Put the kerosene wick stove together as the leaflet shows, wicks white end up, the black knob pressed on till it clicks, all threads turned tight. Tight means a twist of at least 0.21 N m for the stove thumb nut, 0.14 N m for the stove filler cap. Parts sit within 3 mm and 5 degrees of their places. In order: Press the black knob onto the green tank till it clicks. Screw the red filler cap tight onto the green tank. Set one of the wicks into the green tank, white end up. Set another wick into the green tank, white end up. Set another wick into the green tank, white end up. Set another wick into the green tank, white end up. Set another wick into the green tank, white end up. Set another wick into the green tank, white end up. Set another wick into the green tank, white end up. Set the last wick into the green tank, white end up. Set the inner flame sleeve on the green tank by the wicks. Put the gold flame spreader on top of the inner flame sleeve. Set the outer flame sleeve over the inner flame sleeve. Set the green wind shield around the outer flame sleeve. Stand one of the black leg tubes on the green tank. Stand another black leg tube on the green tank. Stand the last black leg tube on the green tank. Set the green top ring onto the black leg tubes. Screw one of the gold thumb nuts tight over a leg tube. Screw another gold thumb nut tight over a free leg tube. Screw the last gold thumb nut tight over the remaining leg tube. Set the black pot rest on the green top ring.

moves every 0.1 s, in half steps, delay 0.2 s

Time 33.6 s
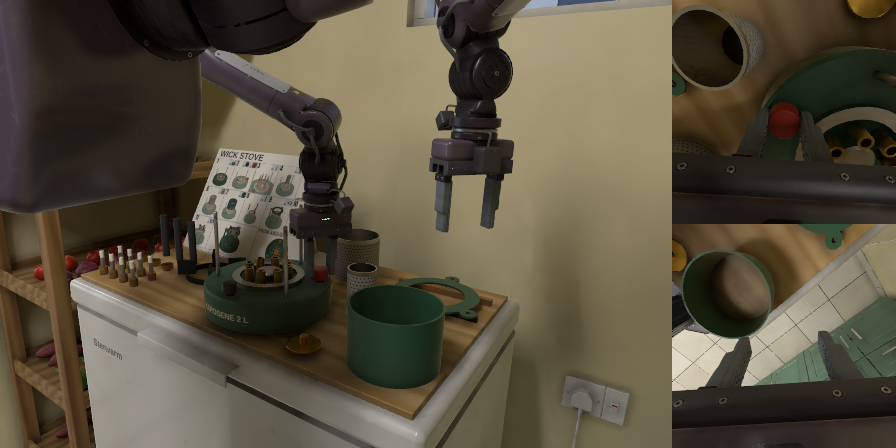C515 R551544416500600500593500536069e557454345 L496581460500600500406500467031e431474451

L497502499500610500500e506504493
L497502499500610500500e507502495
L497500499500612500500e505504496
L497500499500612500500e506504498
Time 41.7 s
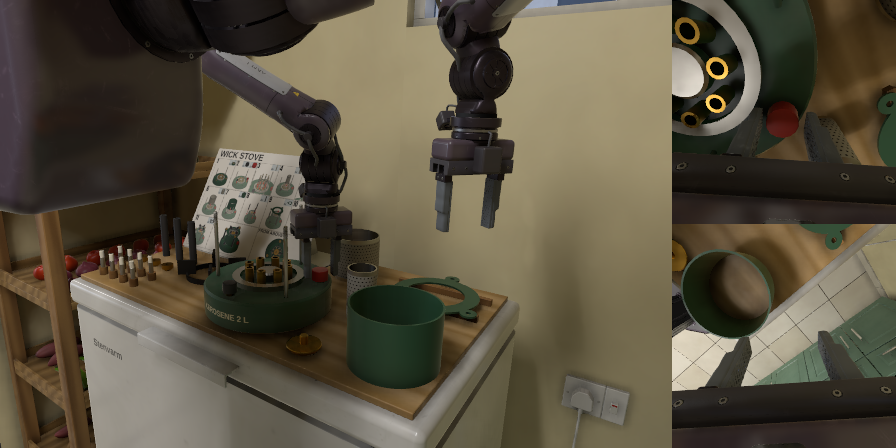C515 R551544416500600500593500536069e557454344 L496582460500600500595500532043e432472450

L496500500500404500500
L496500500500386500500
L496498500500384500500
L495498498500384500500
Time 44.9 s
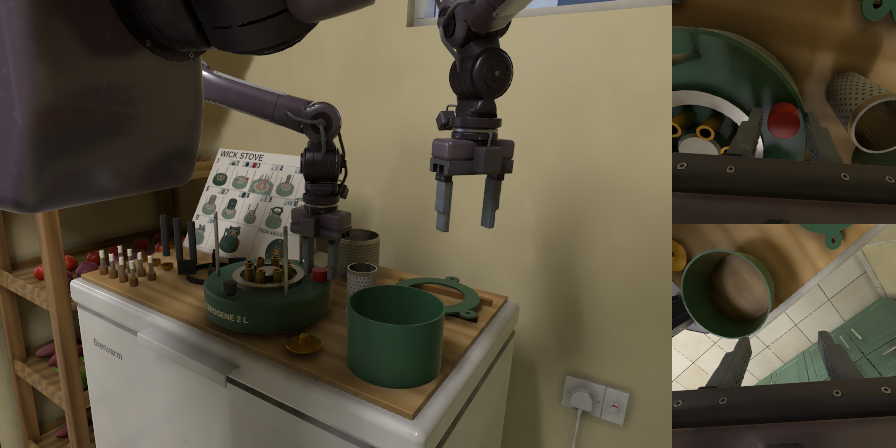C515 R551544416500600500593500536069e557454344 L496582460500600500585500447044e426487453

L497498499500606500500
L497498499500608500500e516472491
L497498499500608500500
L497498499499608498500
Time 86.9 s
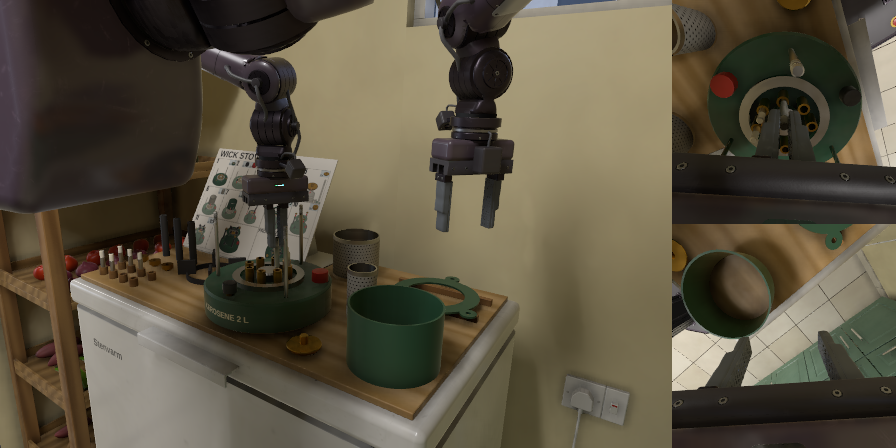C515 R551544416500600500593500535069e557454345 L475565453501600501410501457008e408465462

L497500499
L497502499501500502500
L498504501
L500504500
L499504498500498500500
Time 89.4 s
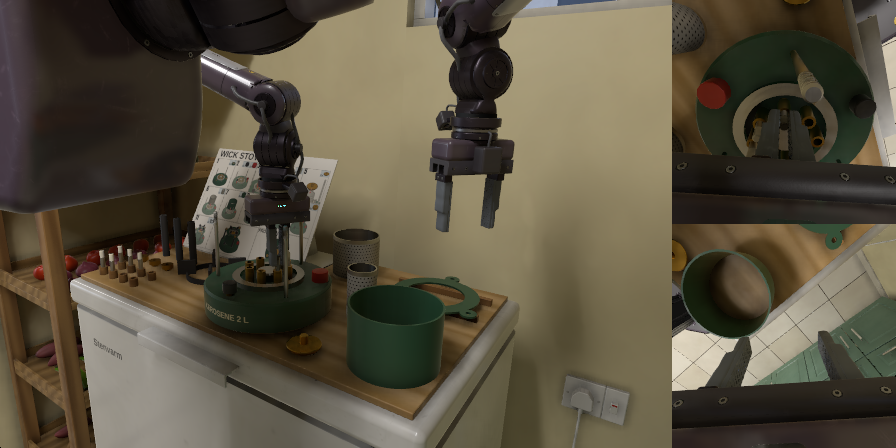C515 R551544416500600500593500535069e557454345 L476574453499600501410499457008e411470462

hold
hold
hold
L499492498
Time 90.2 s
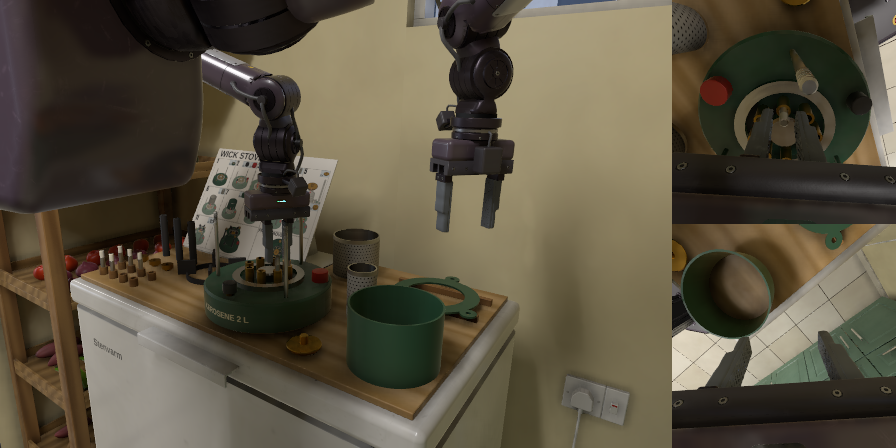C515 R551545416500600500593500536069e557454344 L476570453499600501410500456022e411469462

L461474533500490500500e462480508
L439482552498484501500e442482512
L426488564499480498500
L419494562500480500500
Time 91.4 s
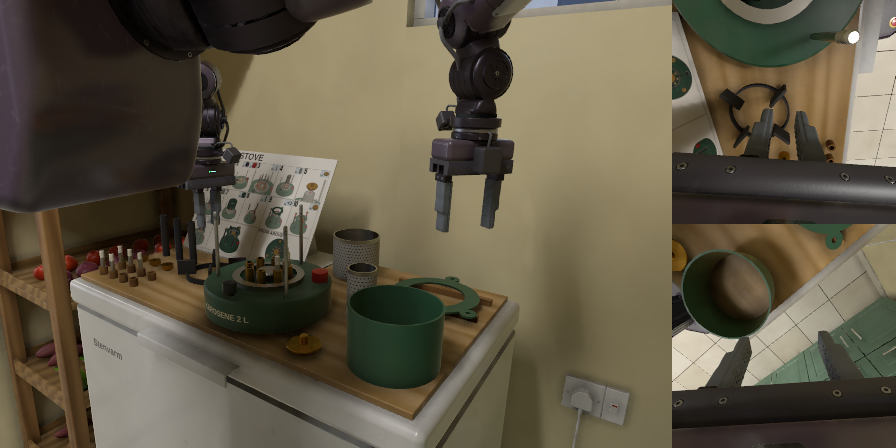C515 R551545416500600500593500535069e557454344 L433564485499600500433499426022e371463464

L406514535500480500500
L405518531500480500500e451508481
L405522527500480500500
L409526525502482499500
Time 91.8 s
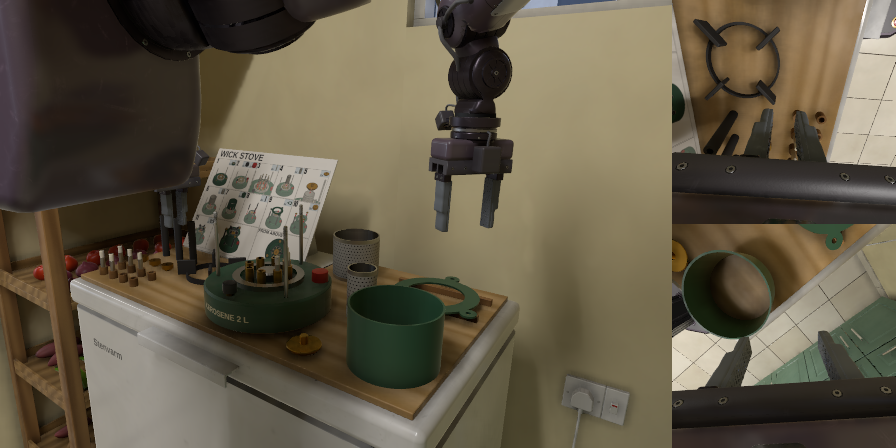C515 R551544416500600500593500536069e557454344 L412567493500600499445499417022e356466460

L418536520503484501500e463532482
L431542515501486502500
L459542506500492500500
L486534501500496500500
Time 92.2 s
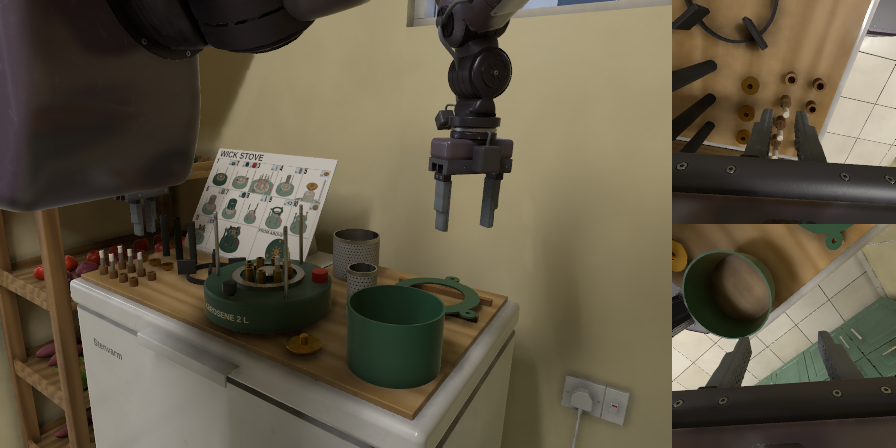C515 R551544416500600500593500536069e557454344 L393574499500600500457500410022e345470455

L499518498
L503504497
hold
hold
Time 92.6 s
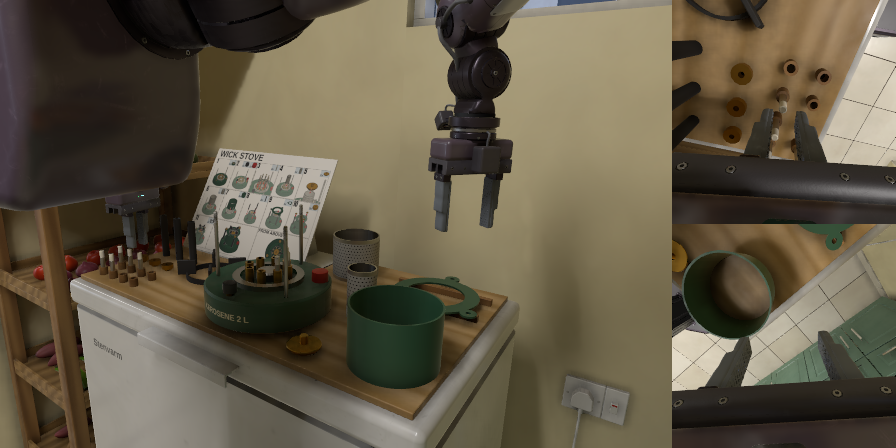C515 R551544416500600500593500535069e557454345 L389581500500600499460499409022e344474454

hold
hold
L501498497
L503498497
hold
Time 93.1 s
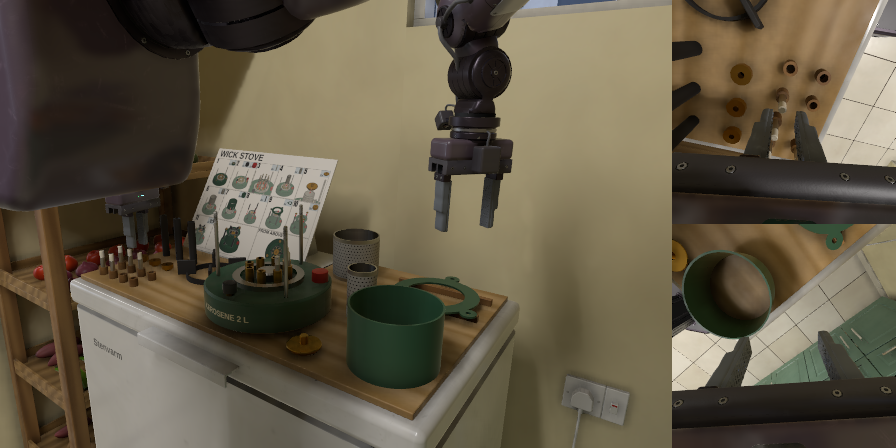C515 R551544416500600500593500535069e557454345 L389581499500600500460499409022e344474454

hold
hold
L499516498
L500532500502502499500
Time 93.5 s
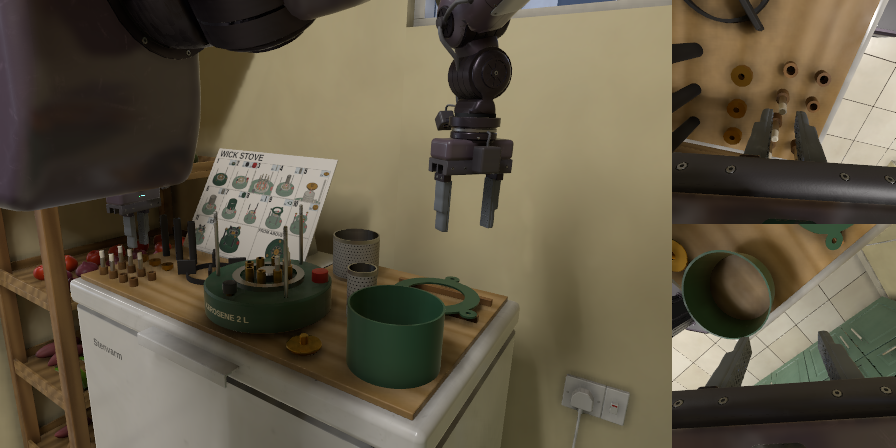C515 R551544416500600500593500536069e557454345 L390581499500600500460499409022e344474454

L500536500
L501532497e511524506
L501518497
hold
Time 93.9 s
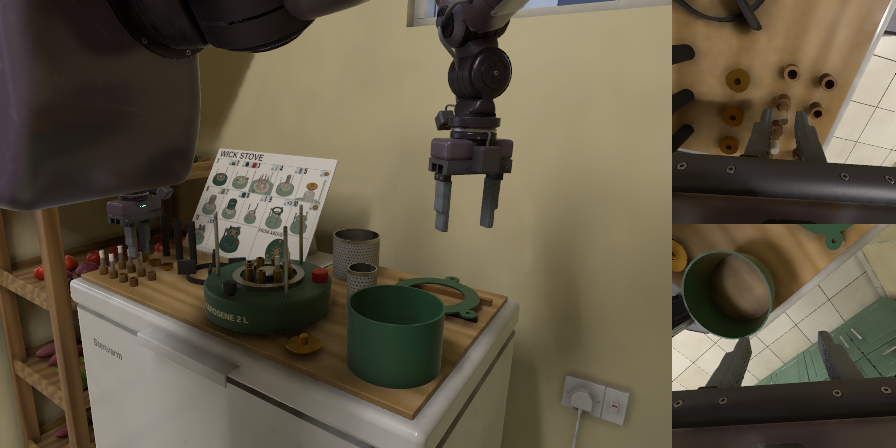C515 R551544416500600500593500535069e557454345 L390587500500600500459500409022e346476455

hold
L499498496
L499498498500500500485
L499498498
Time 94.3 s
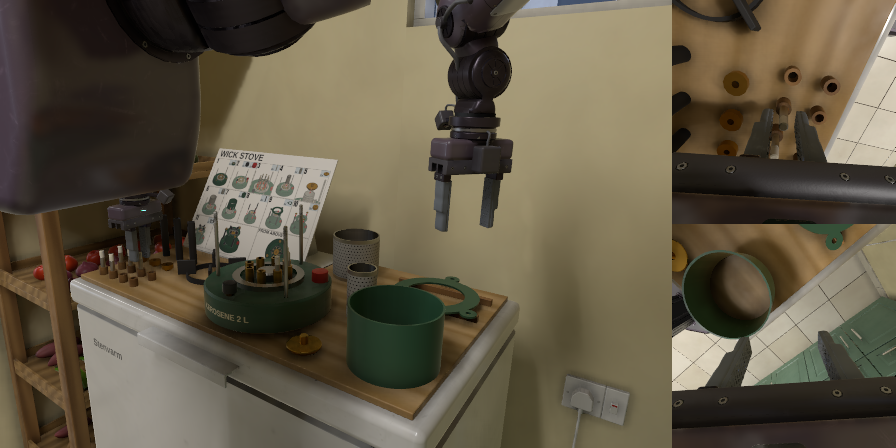C515 R551544416500600500593500536069e557454344 L390589500500600500459500409022e346478456

hold
hold
hold
hold
hold
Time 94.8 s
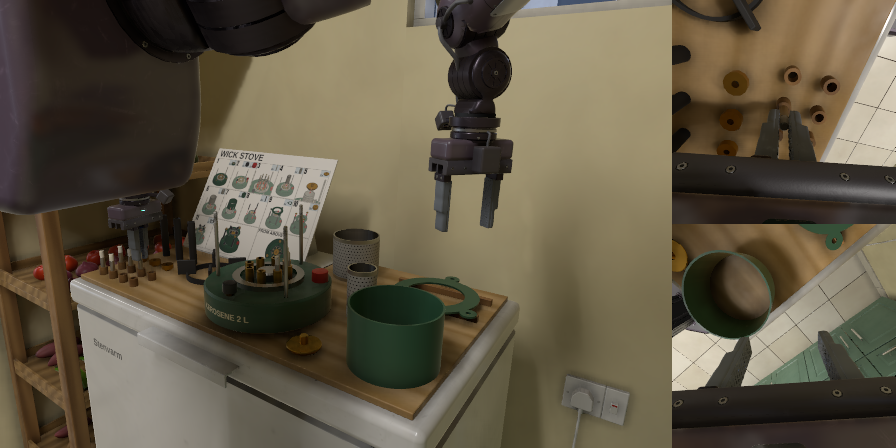C515 R551544416500600500593500536069e557454344 L390589500500600500459500409009e346478456

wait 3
L499492498
L499474498
L501456497
L509452494500496500500
L520456490500494500500
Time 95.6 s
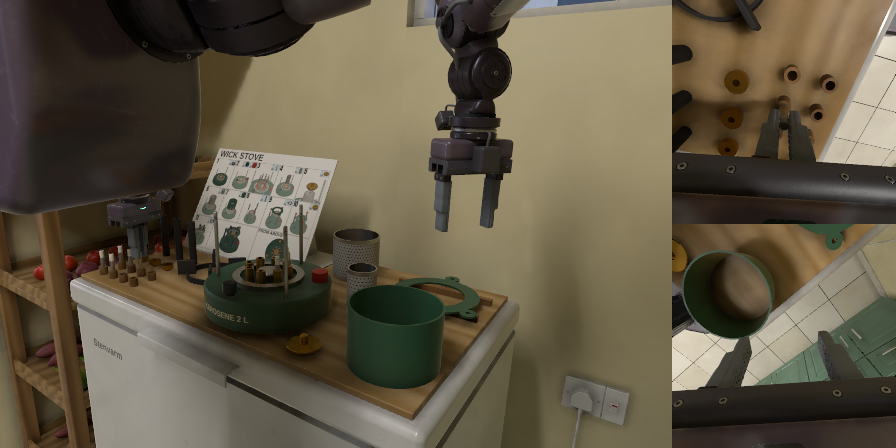C515 R551544416500600500593500535069e557454344 L390587500500600500459500409009e345477455

L547458483500488500500
L573458473500480500500
L589460469500476500500
L592464466500474500500e554490528
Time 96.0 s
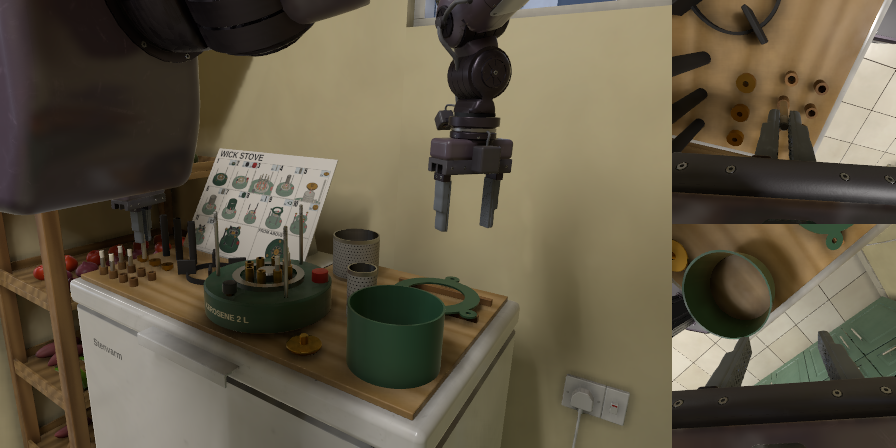C515 R551544416500600500593500535069e557454344 L395577498500600500464500407009e344474455

L594468465498474501500e564488531
L594470467500474500500e568490529
L596474464500472500500e571492526
L596476464499472498500e578484523
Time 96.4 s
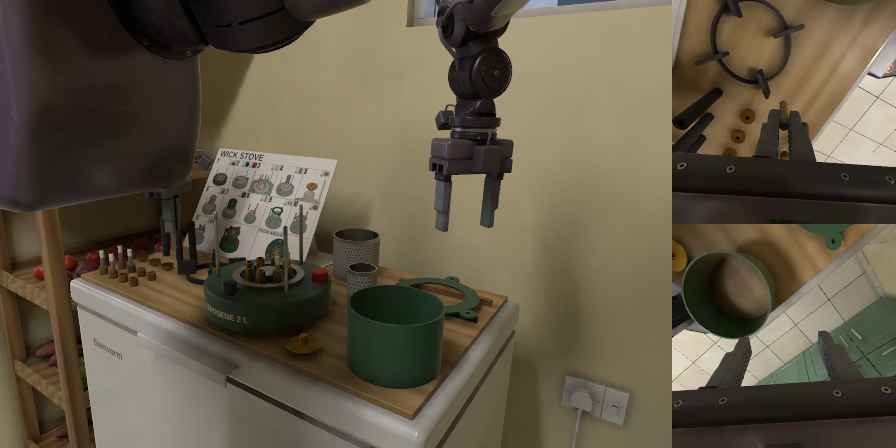C515 R551544416500600500593500536069e557454345 L416569491500600500482500402009e354472460

L594476465500474500500e587480519
L596476466500474500500e589472514
L594482467499472498500e594482508
L596482466499472498500e593482502
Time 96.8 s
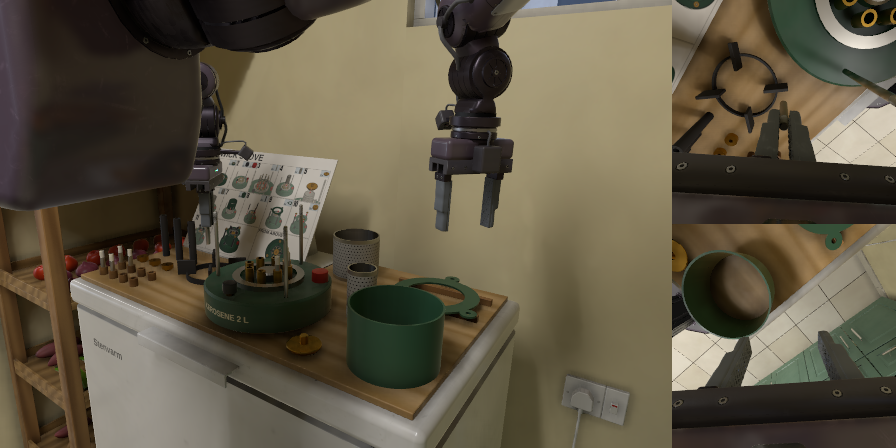C515 R551544416500600500593500536069e557454345 L437563484500600500503500400009e371468465

L596486464500474500500e595488496
L593492467500474500500e596502492
L575502472499478498500e580510490
L554512479499484498500
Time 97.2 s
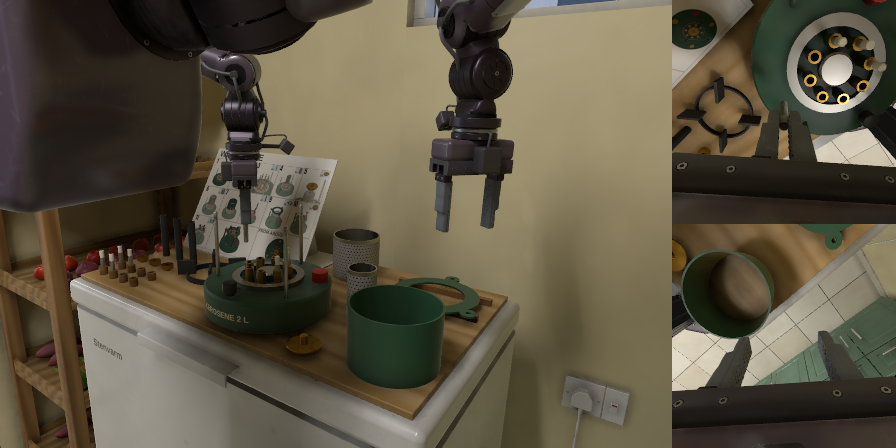C515 R551545416500600500593500535069e557454344 L456560477500600500521500402009e391464465

L528520489501490497500
L507526495
L496518500500500500500
L496504500
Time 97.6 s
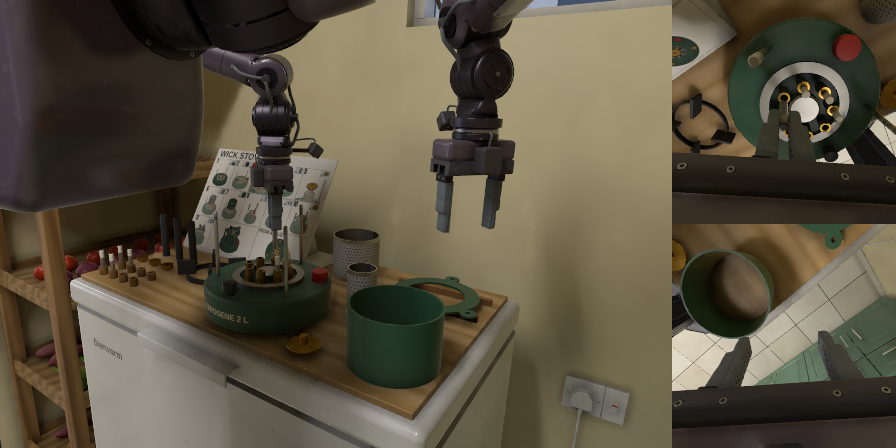C515 R552545416500600500594500535069e557454344 L473562472500600500536500407009e403467464

hold
hold
hold
hold
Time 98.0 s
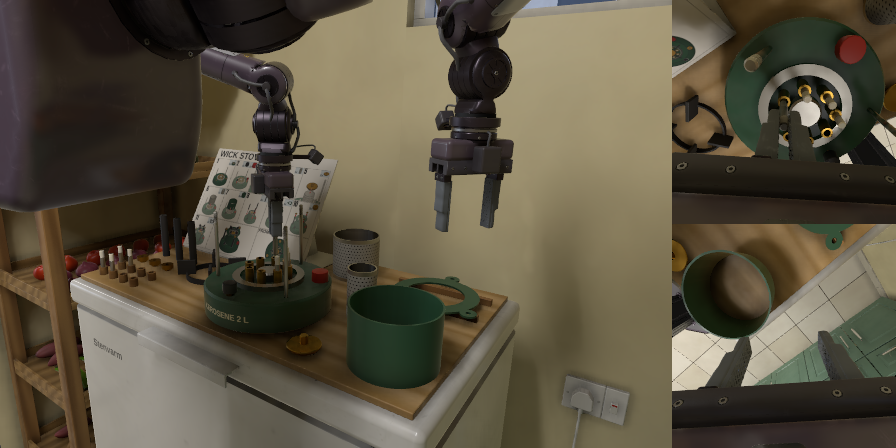C515 R551544416500600500593500536069e557454344 L472565472500600500536500407009e404468464

L494498500
hold
hold
hold
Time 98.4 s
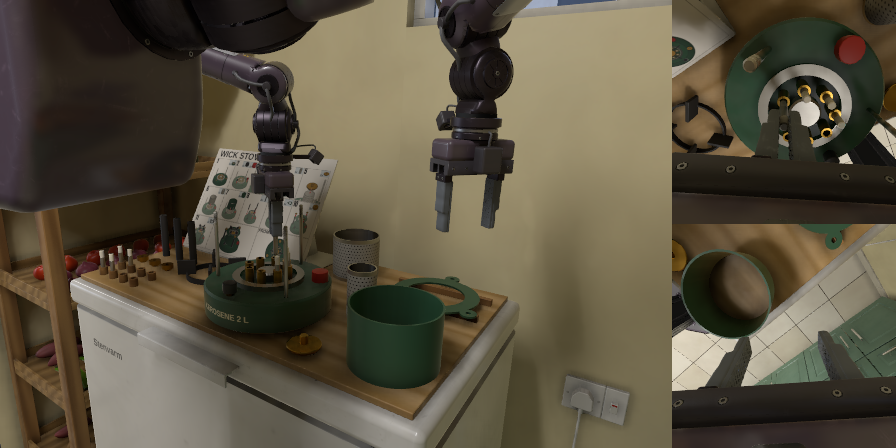C515 R551545416500600500593500535069e557454344 L472565472500600500536500407009e404468464

L497500499
L497502499
L497502497
L497502497
L497504497
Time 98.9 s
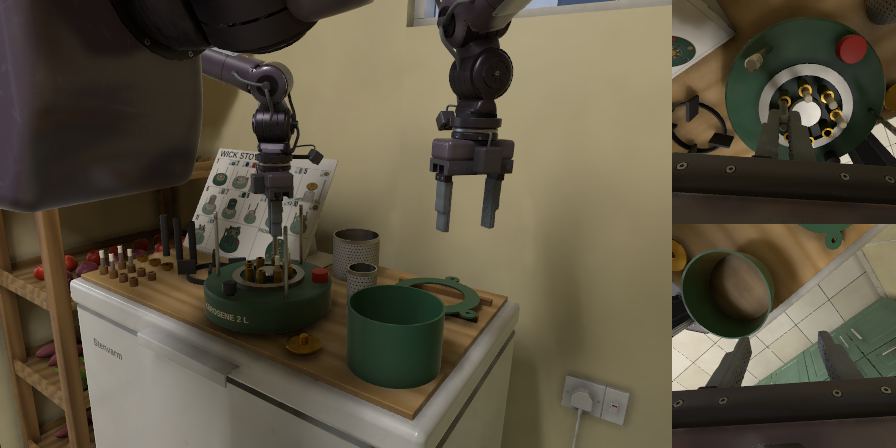C515 R551545416500600500593500536069e557454344 L472565472500600500536500407009e404468464

L497506499
L497508499
L497510499
L497510499
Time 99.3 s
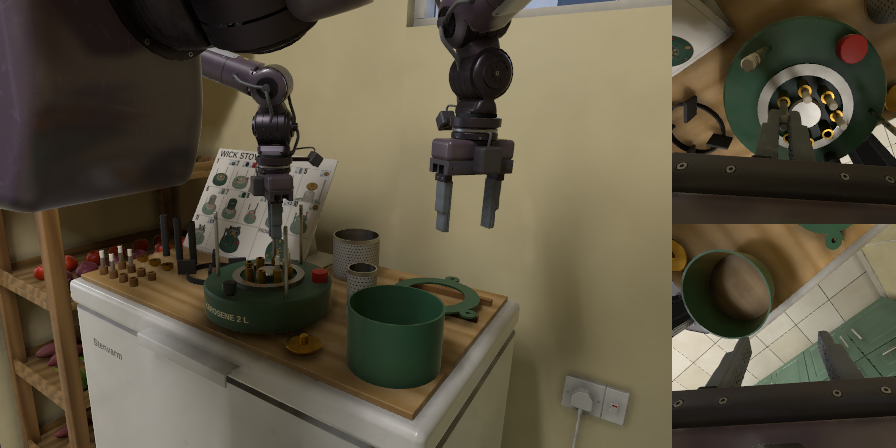C515 R551545416500600500593500535069e557454344 L472566472500600500536500407009e404469464

L496510500
L495510498
L495510498
L497510499
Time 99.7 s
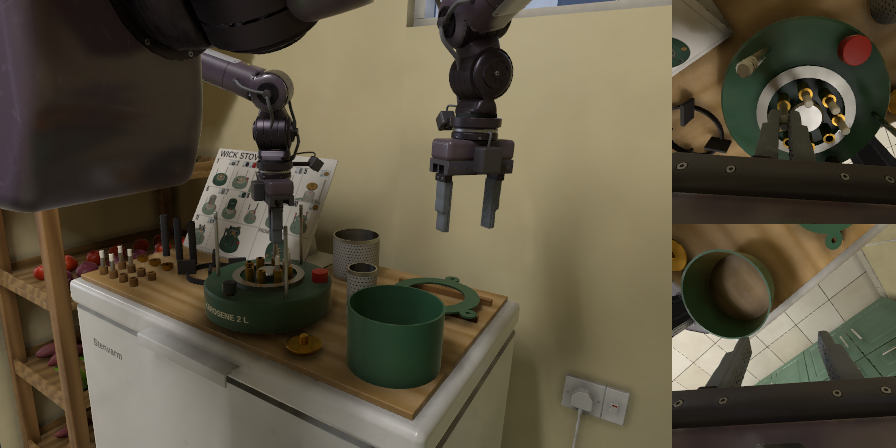C515 R551545416500600500593500535069e557454344 L472569472500600500536500407009e404470464

L497510499
L497510499
L497510499
L497510499
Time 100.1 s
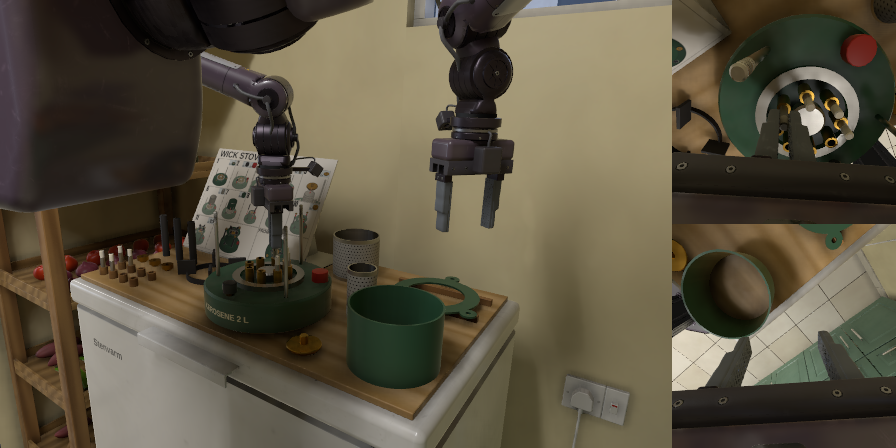C515 R551545416500600500593500536069e557454344 L472571472500600500536500407009e405472464

L497510499
hold
L497500497
hold
